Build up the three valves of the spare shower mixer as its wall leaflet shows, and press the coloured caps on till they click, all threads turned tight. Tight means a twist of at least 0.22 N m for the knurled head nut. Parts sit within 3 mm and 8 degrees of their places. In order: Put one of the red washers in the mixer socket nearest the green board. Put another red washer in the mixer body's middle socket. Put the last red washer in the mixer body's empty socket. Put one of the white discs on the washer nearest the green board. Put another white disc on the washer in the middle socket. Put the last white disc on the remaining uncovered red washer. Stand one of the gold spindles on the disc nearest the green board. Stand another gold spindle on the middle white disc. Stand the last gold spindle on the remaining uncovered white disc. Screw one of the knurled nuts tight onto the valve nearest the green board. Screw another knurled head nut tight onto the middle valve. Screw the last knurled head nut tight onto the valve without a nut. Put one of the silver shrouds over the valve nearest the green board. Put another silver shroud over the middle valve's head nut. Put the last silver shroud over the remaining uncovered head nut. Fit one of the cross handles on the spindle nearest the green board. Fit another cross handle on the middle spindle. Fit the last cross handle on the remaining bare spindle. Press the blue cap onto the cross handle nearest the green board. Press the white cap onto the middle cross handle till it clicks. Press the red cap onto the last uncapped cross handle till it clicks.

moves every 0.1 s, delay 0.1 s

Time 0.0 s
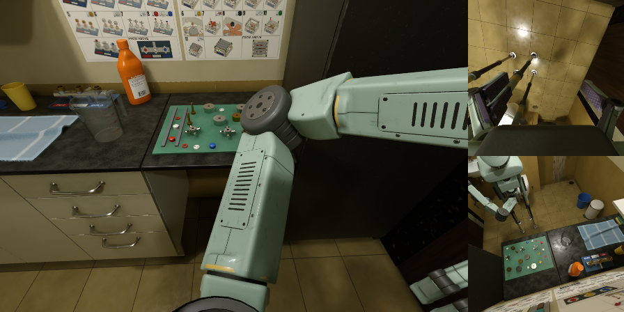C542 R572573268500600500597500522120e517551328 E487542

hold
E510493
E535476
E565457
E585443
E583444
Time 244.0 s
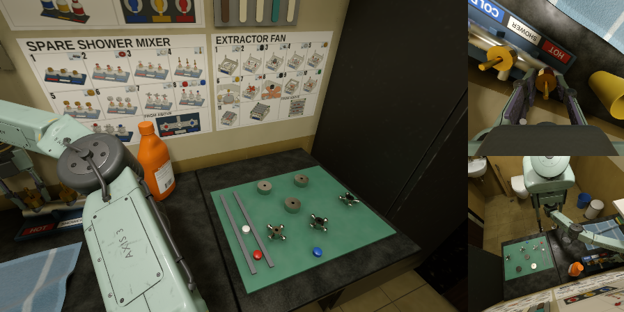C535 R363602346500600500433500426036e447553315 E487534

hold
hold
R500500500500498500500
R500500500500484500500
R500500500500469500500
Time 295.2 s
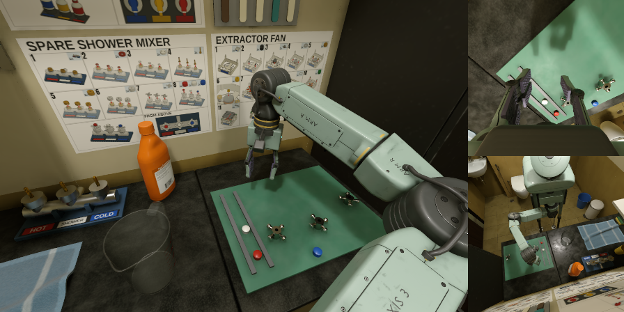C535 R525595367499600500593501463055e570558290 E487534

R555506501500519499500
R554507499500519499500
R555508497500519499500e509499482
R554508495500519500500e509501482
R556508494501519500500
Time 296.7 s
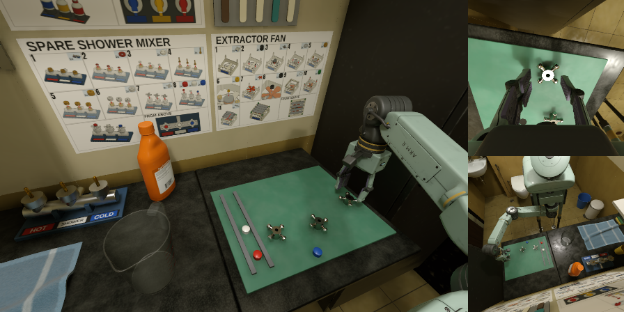C535 R587607362500600500547500412055e579564274 E487534

hold
R500503500500501500500
R501507501
R501513501500501500500
R501516501
R500514500
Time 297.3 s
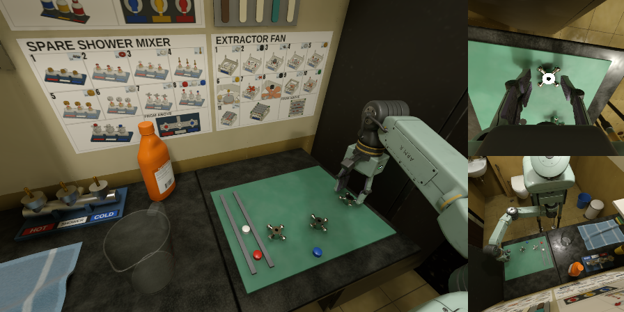C535 R588612362500600500546500411054e580566274 E487534

R500510500
R500505500
R501502500
hold
R500501500500500500477
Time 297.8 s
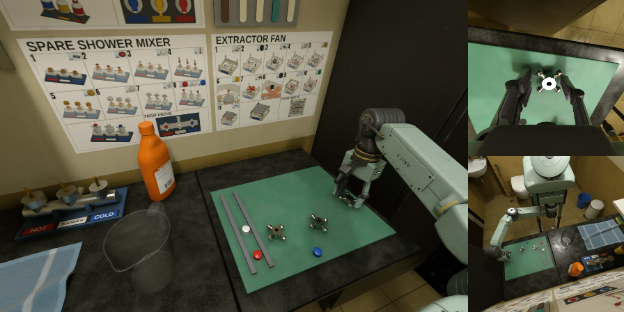C535 R588615362500600500546500411055e580568273 E487534

hold
R500500500
hold
hold
hold
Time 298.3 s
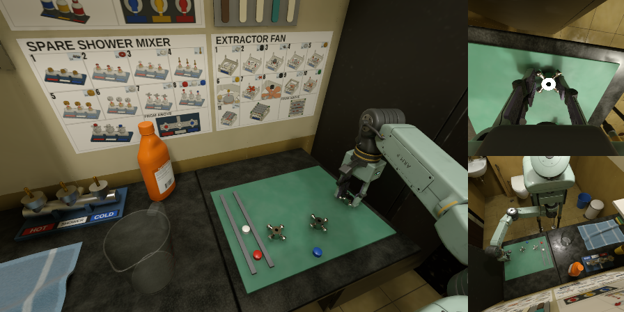C535 R588615362500600500546500411039e580568273 E487534

hold
R500500500500500500492
hold
hold
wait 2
R499493500
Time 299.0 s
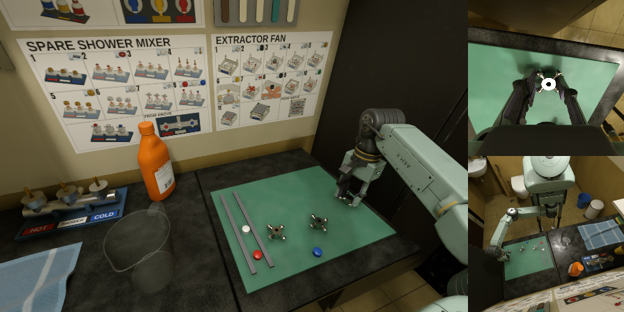C535 R588615362500600500546500411038e580568273 E487534

R496486499
R488475498
R477468496
R465467494500498501500
R457472492500495501500
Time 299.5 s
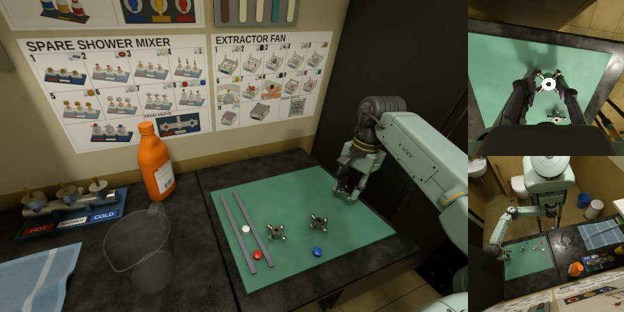C535 R580604361501600500547500411038e579561272 E487534

R452476492500492500500
R449480492499490500500
R447483491499489501500
R446485491500489501500
R447487491500489501500
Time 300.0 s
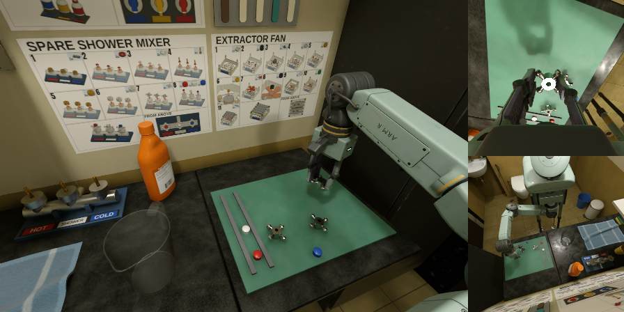C535 R554593356501600500560500420038e577555272 E487534

R446489491499488501500
R444489492499488501500
R446490492500489501500
R446490492500488500500
R445490492500488500500e485488520
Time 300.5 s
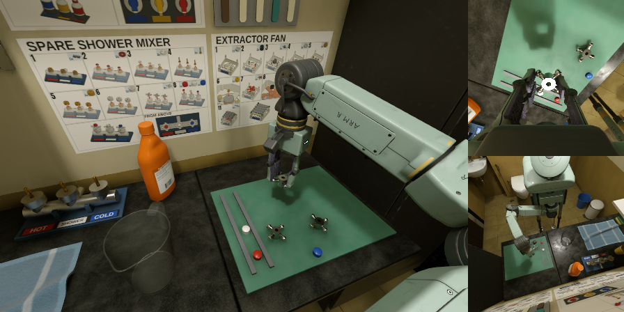C535 R525587352500600501576500435038e572551280 E487534

R445490493499489501500e482487522
R445490493499490501500e481488524
R445490494500492501500e478487525
R444491494
R446491495500499501500
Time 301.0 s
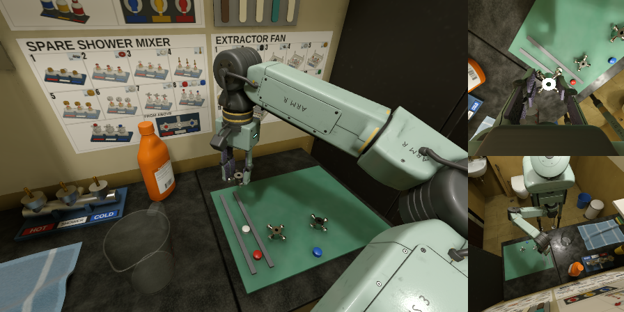C535 R498582348500600500586500449038e563545290 E487534

R445491496500499501500e470493530
R445492497500499500500e468500534
R445492497500499500500
R446493498500499500500
R445493499e459501530
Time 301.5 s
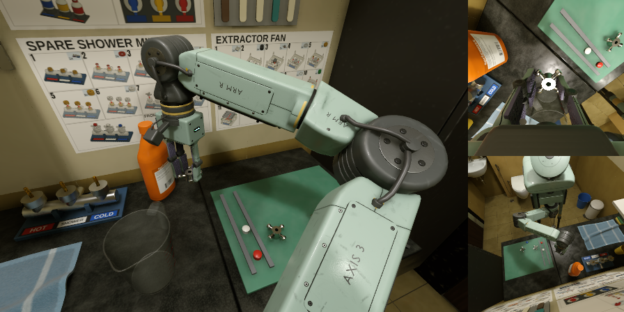C535 R466577345501600500587499451038e542539308 E487534

R444495501501499501500e456505530
R444497503500498501500
R444499505
R446500507
R446504510
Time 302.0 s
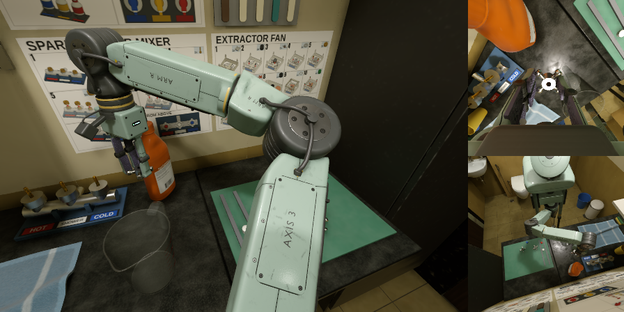C535 R436575347501600499588499453038e516539321 E487534

R447507514
R449511518
R453514520
R460515519
R468514516
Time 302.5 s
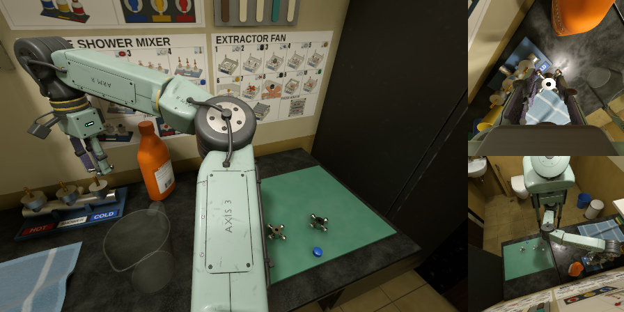C535 R411579353501600499588499453038e493542325 E487534

R479512511
R489511506
R497507504
hold
hold
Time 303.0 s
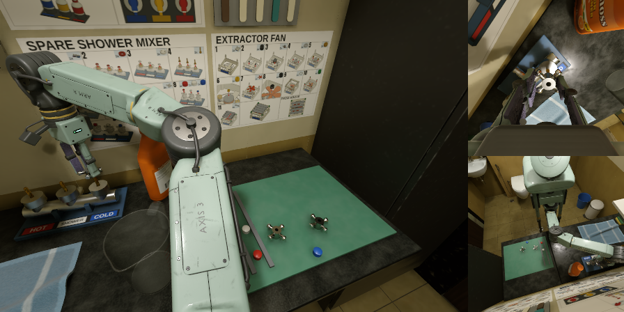C535 R400585358500600500588500453038e482546326 E487534

hold
hold
R500502500500501500500
R500505500500502500500
R501509500
R501512500
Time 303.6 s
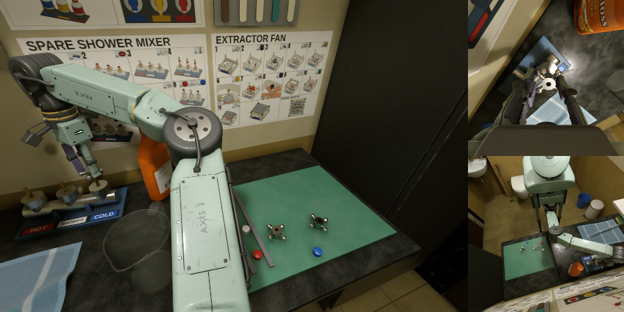C535 R401587358500600500587500451038e483547326 E487534

R500515500
R500516500
R500513501
R500508500
hold
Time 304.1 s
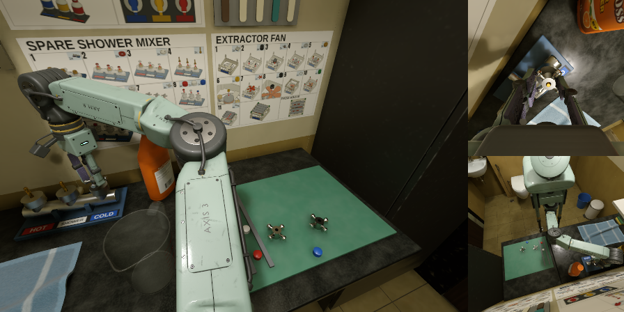C535 R401594358500600500587500451038e485550328 E487534

R500501500
hold
hold
R500501500500500500514
hold
hold
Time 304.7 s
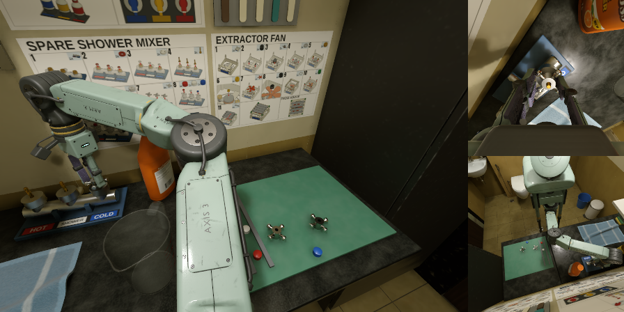C535 R401595358500600500587500451040e485550328 E487534

hold
hold
hold
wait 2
R500493500
R502485500
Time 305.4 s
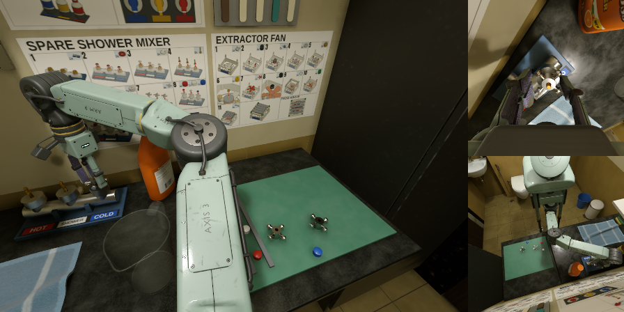C535 R401595358500600500587500451052e484550328 E487534

R507473498
R514466495
R527464490
R538467486500499500503
R546477484500499500503
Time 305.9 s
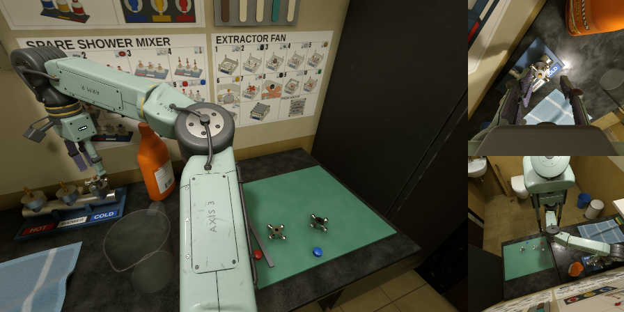C535 R410579355500600500587500451052e494542325 E487534

R550486482500498499500e551487490
R551493482499498499500e552491488
R551497482499498500500
R552500482499498500500
R553501482499497499500
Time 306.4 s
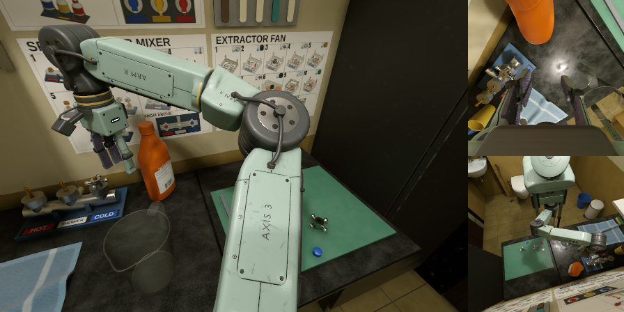C535 R433574347499600501589501454055e517538320 E487534

R553502483
R553502485499498499500
R555503488
R555503491499499500500
R555505496499499500500
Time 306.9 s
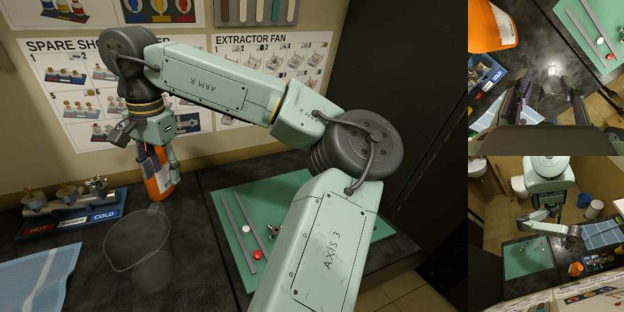C535 R462574339500600501590501457055e543542310 E487534

R556507500499499499500e537517475
R555510503499499499500e534510469
R553514504499499499500e532505464
R552517503e529503461
R553518502500499499500e527504460
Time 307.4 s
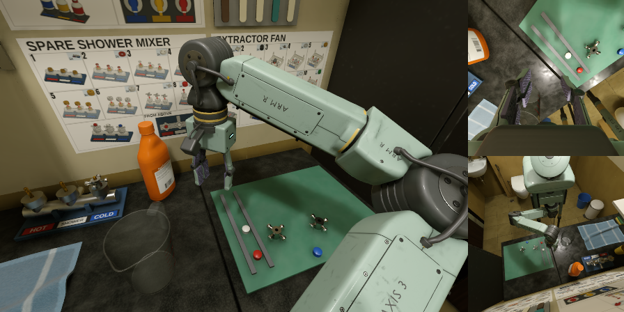C535 R494580339500600500591500459055e567550290 E487534

R551518501500499500500e524510464
R552520501500499500500e520506462
R552521500e517507464
R552520500500499499500e516511467
R551521500e512505467
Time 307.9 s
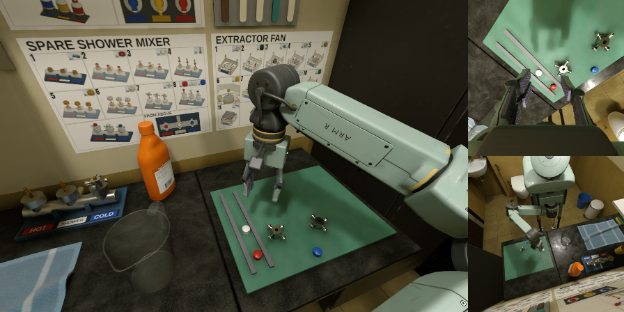C535 R519589340499600500592501460055e576553274 E487534

R551521500500499499500e510506469
R551521499500499499500e509511474
R548521499500499500500e508514479
R540519500e504502480
R531516500e501496484
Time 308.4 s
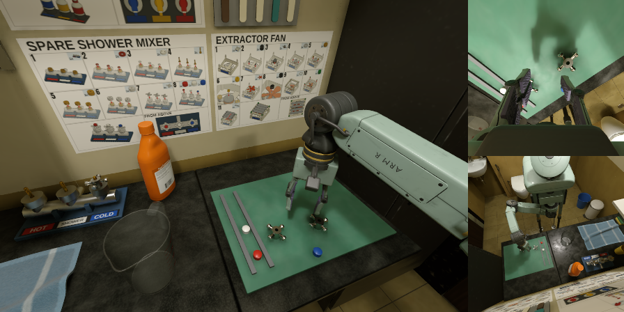C535 R548602340499600500593501462055e582559257 E487534

R520513499
R511511500
R504507501
hold
hold
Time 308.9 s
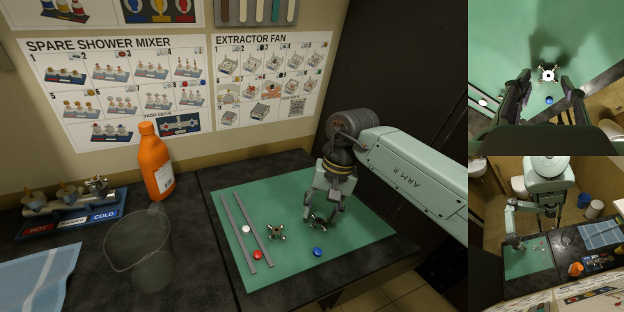C535 R556607340500600500593500462055e582560254 E487534

hold
hold
R500502500500499500500
R500505500
R500510500
R500513500500499500500
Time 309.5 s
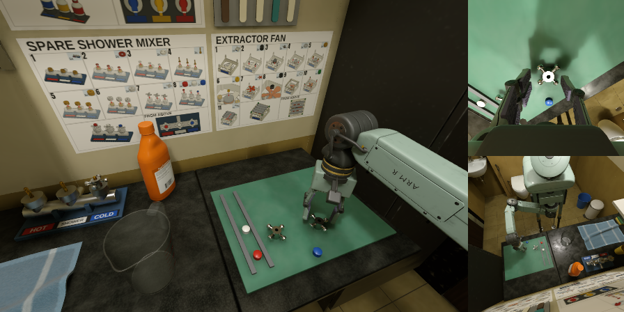C535 R556610340500600500593500463055e583561254 E487534

R500514500
R500514500
R500511500
R501507500
R500504500
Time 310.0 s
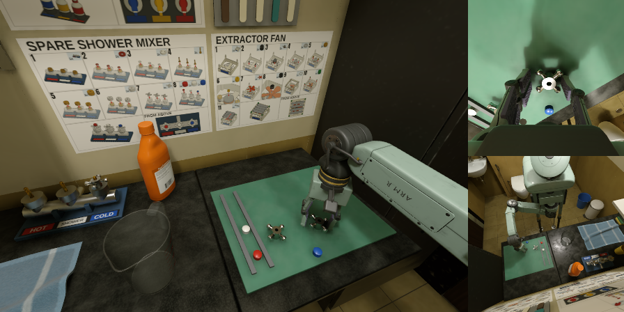C535 R556616340500600500593500464055e584564254 E487534

R500502500
hold
R500500500500500500476
hold
hold
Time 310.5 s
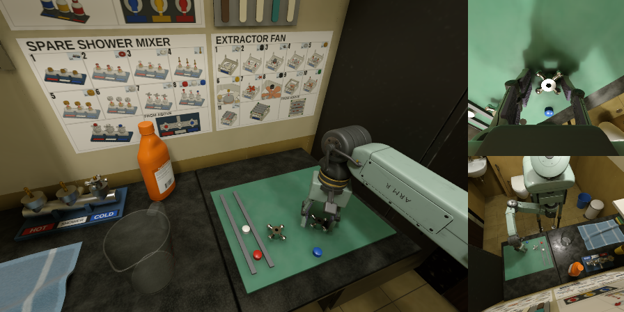C535 R556616340500600500593500464053e584564254 E487534

hold
hold
hold
hold
R500500500500500500492
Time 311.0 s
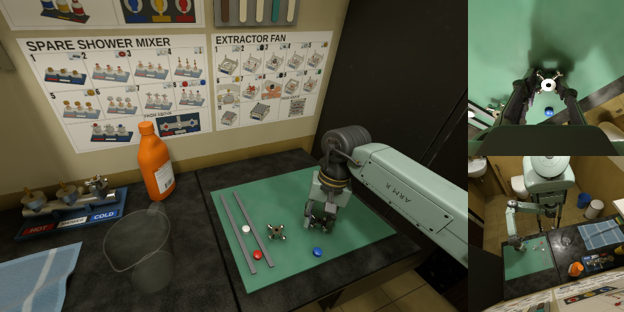C535 R556616340500600500593500464038e584564254 E487534

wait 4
R497494500
R492487500
R480479501
R468475501
R457473501
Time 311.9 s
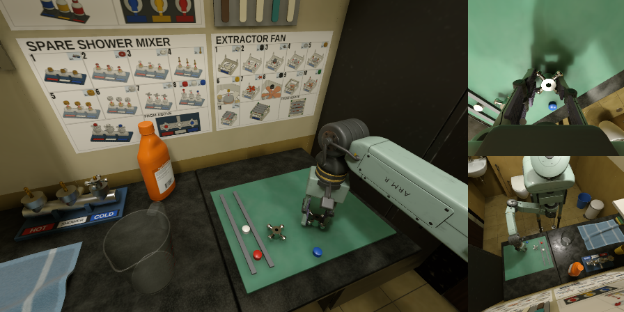C535 R552611340500600500593500464037e583562255 E487534

R452473501
R449474502
R448476502e485476525
R448477502e484479526
R448478501e486493534
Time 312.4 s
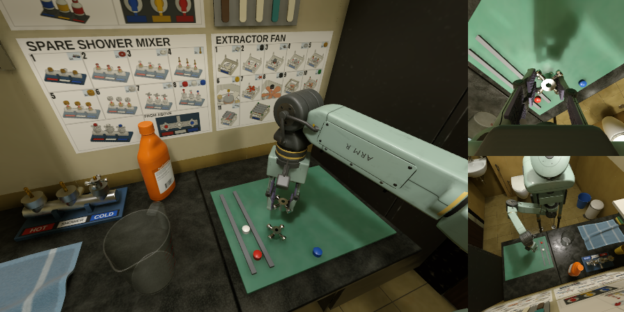C535 R524596341500600500593500464037e575548270 E487534

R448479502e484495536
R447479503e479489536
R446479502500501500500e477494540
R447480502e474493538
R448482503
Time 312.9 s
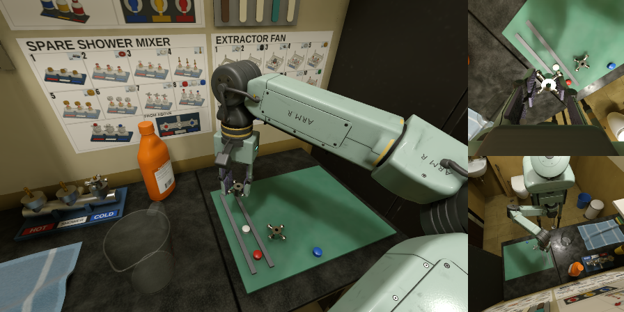C535 R498586341500600500593500463037e566545286 E487534

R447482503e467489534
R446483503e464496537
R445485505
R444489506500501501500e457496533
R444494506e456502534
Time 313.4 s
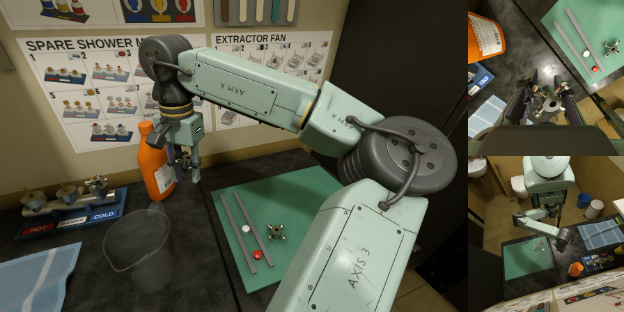C535 R466576343501600500593499463030e542539308 E487534

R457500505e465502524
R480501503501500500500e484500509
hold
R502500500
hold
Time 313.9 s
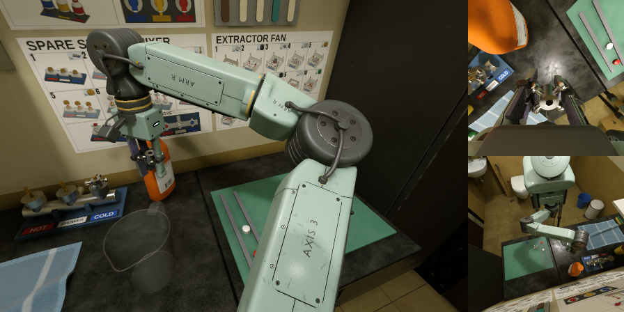C535 R452575345500600500593500462030e533540315 E487534

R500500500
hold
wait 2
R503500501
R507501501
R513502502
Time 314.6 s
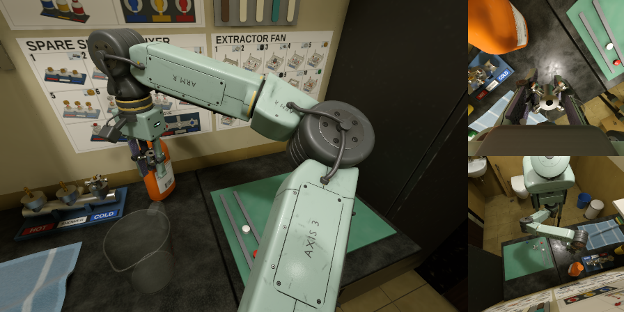C535 R452575345500600500593500462030e534540314 E487534

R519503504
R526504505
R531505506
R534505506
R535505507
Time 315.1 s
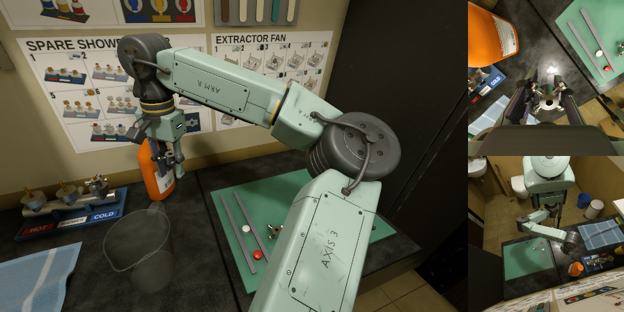C535 R465577347500600500593500462030e545544310 E487534

R537506507
R537506507
R535506507
R535508507
R535509507e518508485
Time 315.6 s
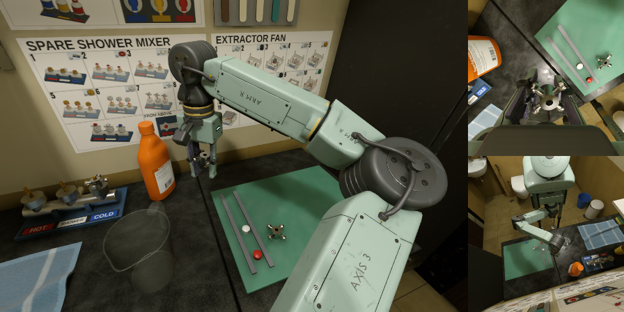C535 R484581351500600500593500462030e557551303 E487534

R536510508e518500480
R534511508500500501500e517496477
R533512508e517503480
R534513508501500502500e517512484
R533514508501500503500
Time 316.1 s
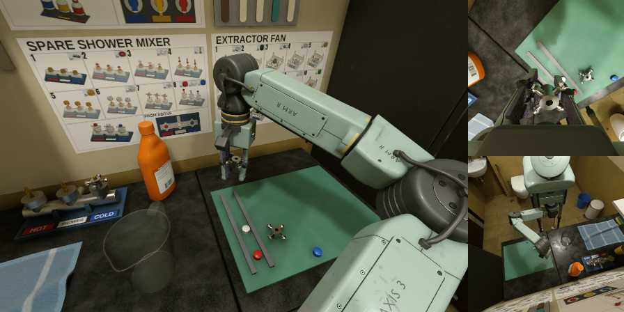C535 R501586355499600500593501462030e564552295 E487534

R532515508501500503500e514512485
R532516508502500502500e512502480
R531516508502500502500e511502481
R529517508501500503500e511510486
R527519508501500503500e510516491
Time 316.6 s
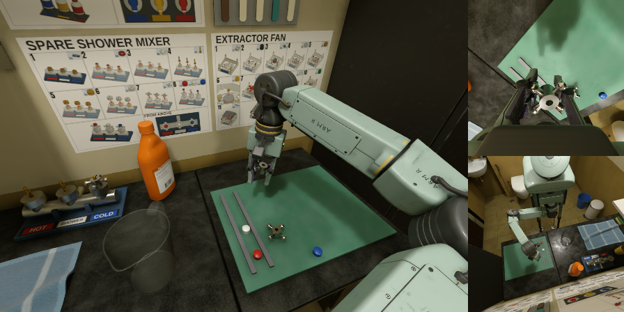C535 R520595360493600503592508463030e573558285 E487534

R523520507501500502500
R516519504501500502500
R511518503502501502500
R507518502502501502500
R505518501501500503500
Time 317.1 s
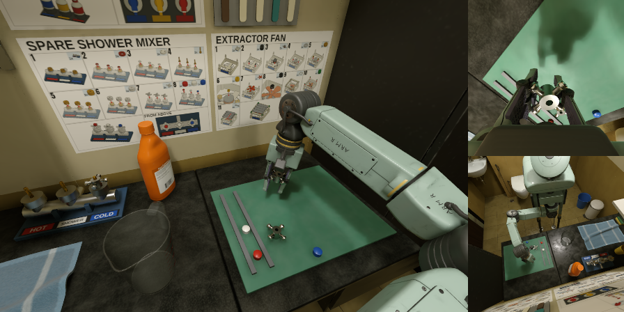C535 R530605363488599504592512462030e576565281 E487534

R503518501501500503500
R501518500501500503500
R500513500
R500509500501500501500
hold
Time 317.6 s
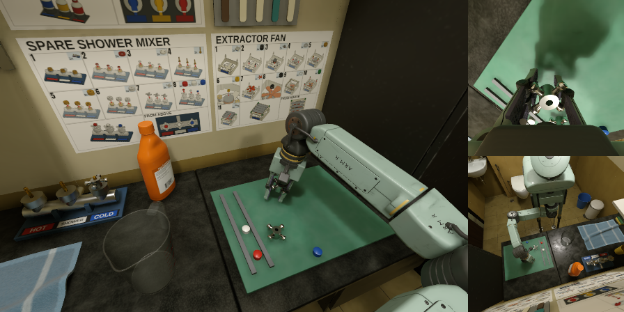C535 R531615363484598506591518463030e579573279 E487534

hold
hold
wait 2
R500500500500500500524
hold
hold
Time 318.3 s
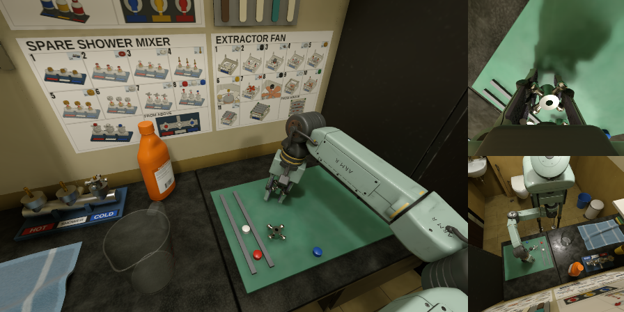C535 R531615363483598507591518463034e579573279 E487534

hold
hold
hold
hold
hold
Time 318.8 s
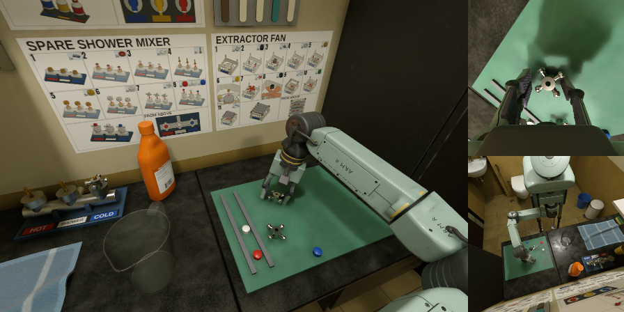C535 R531615363483598507591518463054e579573279 E487534

hold
hold
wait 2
E509499
E532497
E561494
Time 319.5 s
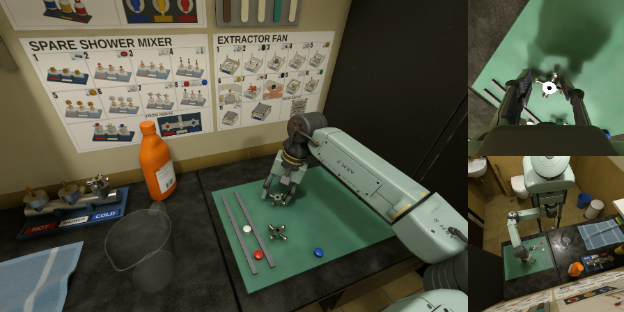C534 R536616362483598507590518459054e581573276 E489534

E583492
E584492
E562494
hold
hold
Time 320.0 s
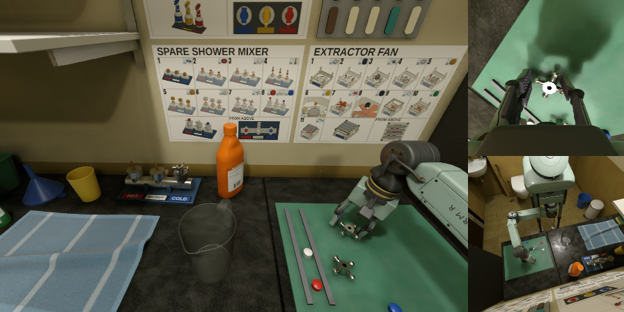C532 R582616340487598513569518430054e593574243 E510532

hold
hold
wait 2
R499500499498494498500
R499500498497487496500
R499499498496485495500
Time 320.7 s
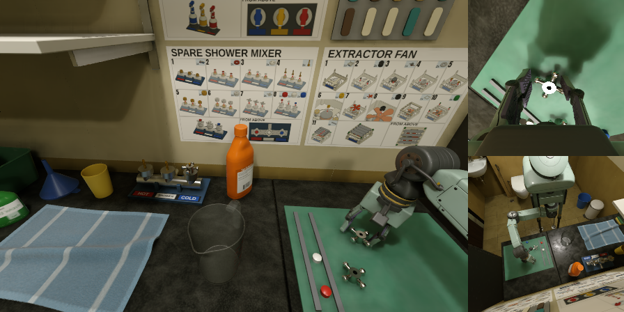C532 R583616339489599511573516433054e593573244 E510532

R499499498496485495500
R498499498496484495500
R498500498497484495500
R498500498497484494500
R499499498498486495500
